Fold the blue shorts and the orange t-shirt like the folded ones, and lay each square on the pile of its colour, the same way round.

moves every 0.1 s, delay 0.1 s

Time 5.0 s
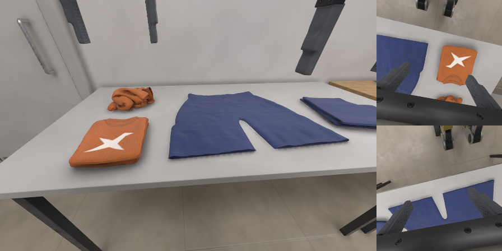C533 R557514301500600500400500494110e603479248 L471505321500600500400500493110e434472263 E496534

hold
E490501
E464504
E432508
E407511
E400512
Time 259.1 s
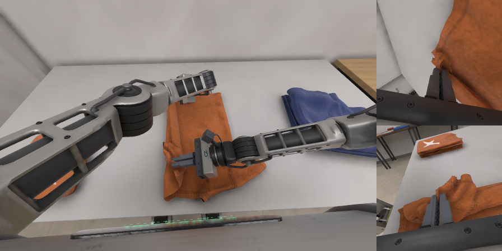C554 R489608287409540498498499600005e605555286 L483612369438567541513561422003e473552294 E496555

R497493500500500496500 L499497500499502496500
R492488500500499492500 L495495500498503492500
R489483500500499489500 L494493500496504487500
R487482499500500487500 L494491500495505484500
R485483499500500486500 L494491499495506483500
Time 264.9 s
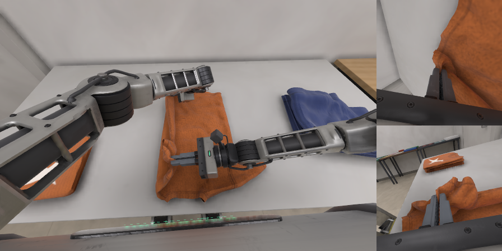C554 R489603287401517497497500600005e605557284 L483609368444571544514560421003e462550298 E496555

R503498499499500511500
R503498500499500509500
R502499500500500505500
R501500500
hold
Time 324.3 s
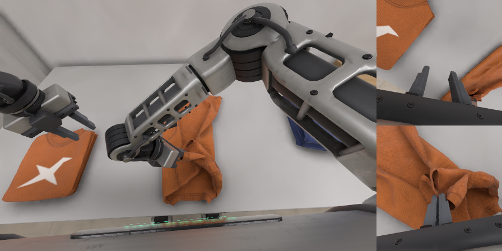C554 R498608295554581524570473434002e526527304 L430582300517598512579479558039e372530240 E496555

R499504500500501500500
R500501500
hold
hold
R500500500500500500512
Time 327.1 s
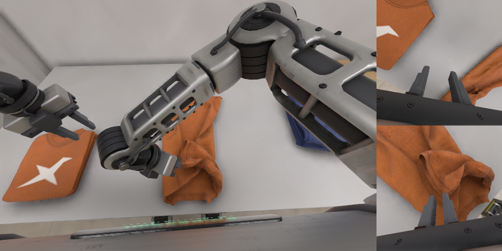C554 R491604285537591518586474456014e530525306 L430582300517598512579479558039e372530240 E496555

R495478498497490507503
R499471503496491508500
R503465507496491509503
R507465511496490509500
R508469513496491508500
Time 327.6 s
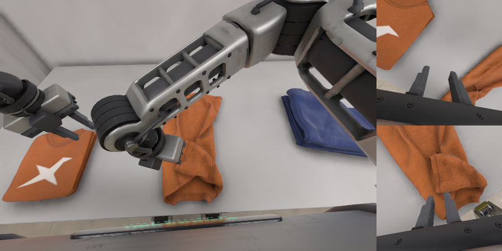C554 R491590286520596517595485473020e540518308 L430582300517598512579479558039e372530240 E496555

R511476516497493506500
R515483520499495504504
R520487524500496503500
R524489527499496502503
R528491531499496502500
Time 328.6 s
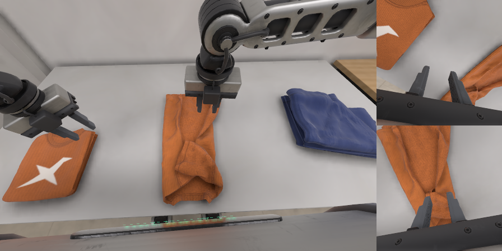C554 R518575318501599514600500493030e589514302 L430582300517598512579479558039e372530240 E496555

R526503533501497503500
R526506532501497503500
R525508533501497503500
R524511533501497503503
R524514533502497503500
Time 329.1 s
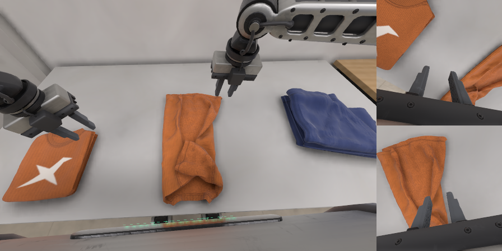C554 R531577334495599515600506498030e599518297 L430582300517598512579479558039e372530240 E496555

R523515532502497503500
R520515529501497503500
R517514525501498502500
R514512520501499501500
R511510515501499501500
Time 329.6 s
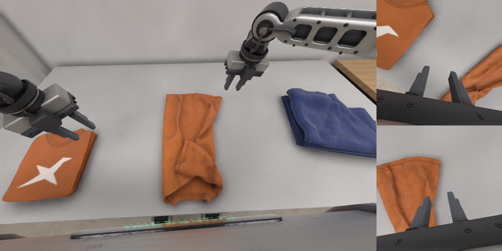C554 R543586351489598517599511503033e603525294 L430582300517598512579479558039e372530240 E496555

R507507510501499501500
R504504507
hold
hold
hold
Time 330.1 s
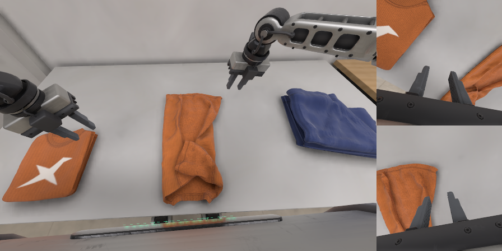C554 R545588354488598517599512504033e603527294 L430582300517598512579479558039e372530240 E496555

hold
R499502501
R498505503500502500500
R496509506499504501500
R495512508499505501500
R493515509499506500500
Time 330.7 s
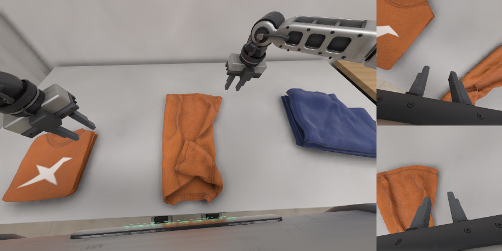C554 R543592356488598517599513499033e601528296 L430582300517598512579479558039e372530240 E496555

R494516509499506500500e488503509
R494516509499506500500
R494516508499506500500
R494518506499506500500
R495518506500506500500
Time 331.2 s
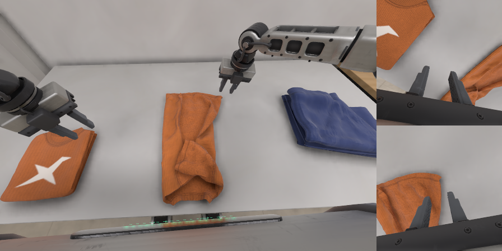C554 R540599361490598516599512488033e595529300 L430581300517598512579479558039e372530240 E496555

R495517505500506500500
R496517505499505500500
R496518504
R497519503500501500500
R498518502
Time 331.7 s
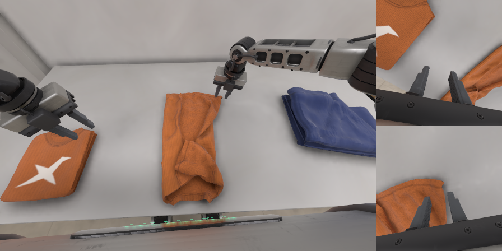C554 R538609363491598516597512480033e590534303 L430581300517598512579479558039e372530240 E496555

R499516501
R500512500
R500508500
hold
hold
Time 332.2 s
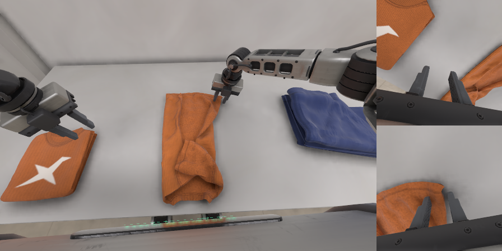C554 R538616364491598516597512480033e587539303 L430581300517598512579479558039e372530240 E496555

hold
R501501500
hold
R500501500
R500501500
R500502500
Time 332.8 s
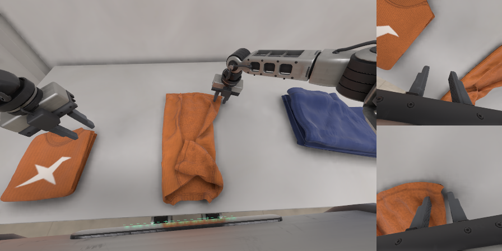C554 R538616364491598516597512480033e587539303 L430581300517598512579479558039e372530240 E496555

hold
R500502500
R500502500
R500502500
R500502500
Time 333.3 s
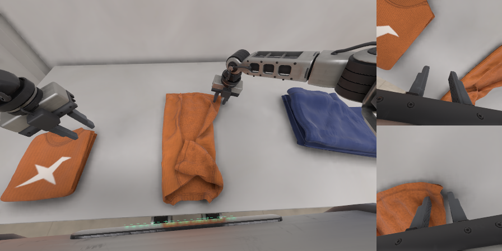C554 R538617364491598516597512480033e587539303 L430581300517598512579479558039e372530241 E496555

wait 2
R499503500500500500495
hold
R498503500500500501494
hold
R497502500500500501495
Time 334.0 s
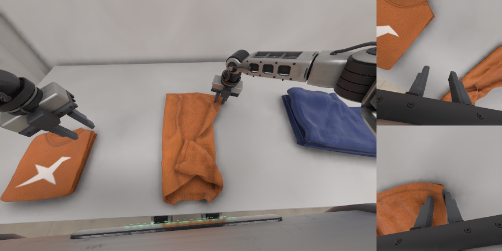C554 R538617364491598516597512480024e587539303 L430581300517598512579479558039e372530241 E496555

hold
R497502501500500501494
R496502501
R497502501500500500496
hold
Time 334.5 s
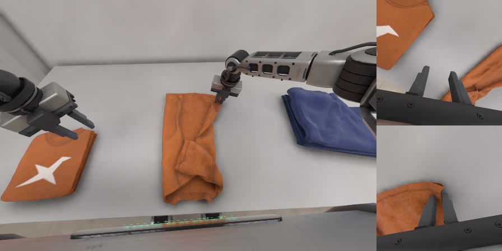C554 R537618364491598516597512480010e586540304 L430581300517598512579479558039e372530241 E496555

R497502501501500501497
hold
R498502500500500500495
hold
hold
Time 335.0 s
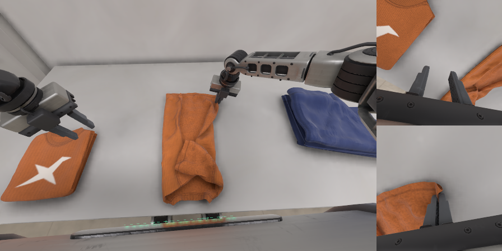C554 R536618364491598516597513480003e586540304 L430581300517598512579479558039e372530241 E496555

R499503500
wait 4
R500504499
hold
hold
hold
R500500500
R499499501500499499500
R498494502501498499500
R498489502502498498500
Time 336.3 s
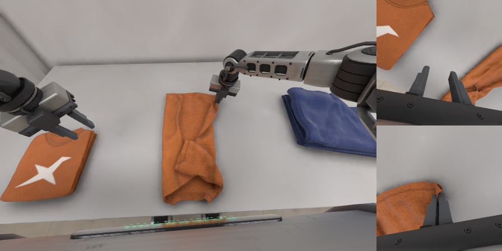C554 R535617364491598517597512481003e585540304 L430581300517598512579479558039e372530240 E496555

R497485503502497498500
R494484505502496497500
R492485505502497496500
R491488504502497495500
R489489505502497494500
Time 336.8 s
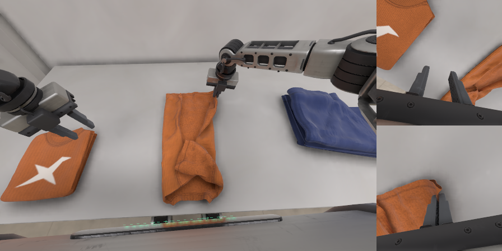C554 R532609366496598520599507487003e583536305 L430581300517598512579479558039e372530240 E496555

R488490505502498493500
R487491505503498494500
R486493504503498494500
R487497503502498493500
R488499503502499493500
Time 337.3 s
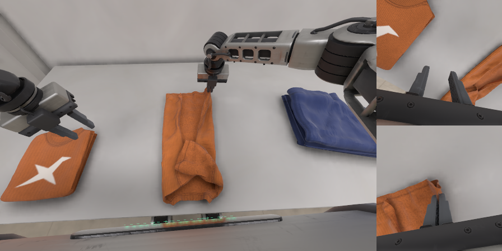C554 R525605369508597525599494492003e572532309 L430581300517598512579479558039e372530240 E496555

R488500503503499494500
R488501503503499494500
R489503502503499494500
R490504502503499494500
R490504502503499494500
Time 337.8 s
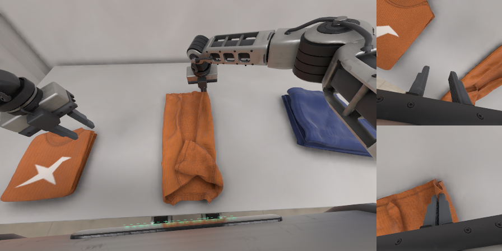C554 R518606371519594530598483493003e561533310 L430581300517598512579479558039e372530240 E496555

R490505502503499493500
R490505501502500493500
R491505501502500494500
R493506501502501494500
R493507501502502494500
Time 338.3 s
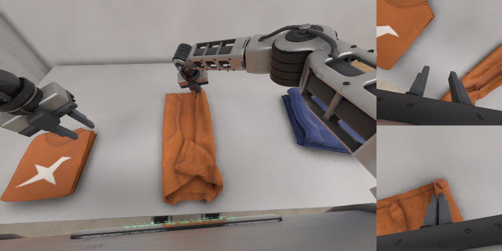C554 R514608371529590534596472492003e552535310 L430581300517598512579479558039e372530240 E496555

R494506500502502495500
R495505500502501496500
R497504500501501497500
R498503500
hold
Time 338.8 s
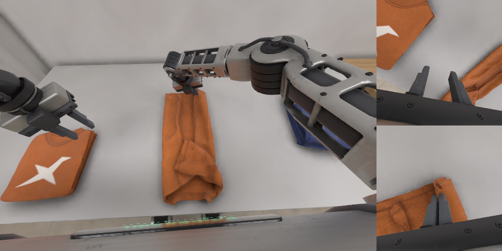C554 R511611371537586535593465488003e543538309 L430581300517598512579479558039e372530240 E496555

hold
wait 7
R499501500501501499500
R497502499502501498500
R496504498502501497500
R496504499501502496500
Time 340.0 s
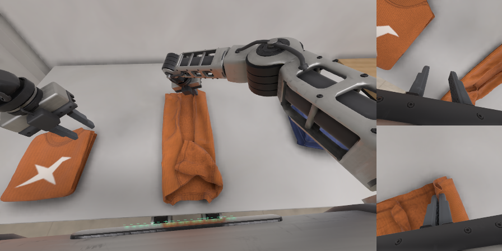C554 R510612371538585536593464487003e541539308 L430581300517598512579479558039e372530240 E496555

R495503499501501497500
R496502499501501498500
hold
R500501500500500499500
hold
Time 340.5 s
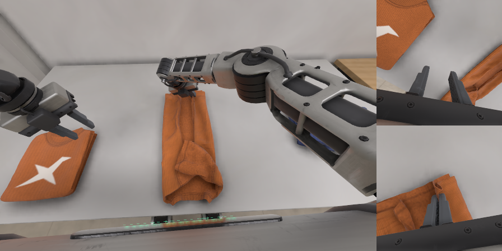C554 R509613371543583536590460484003e535542306 L430581300517598512579479558039e372530240 E496555

hold
R500500500500500500514
hold
hold
hold
